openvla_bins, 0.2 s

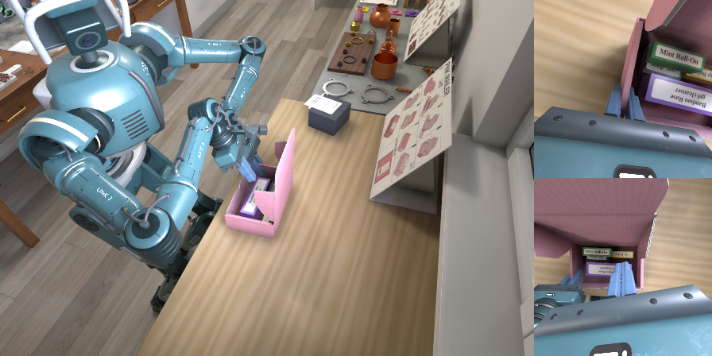R -43 -6 922, 46 67 58, -8 68 -72, 0. L -16 -24 1136, 51 67 54, -29 72 -63, 9. Base. Camera 862, -5 -67 -74

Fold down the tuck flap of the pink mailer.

124 108 114 114 91 111 12 128 128 128 128 128 128 0 128 128 128
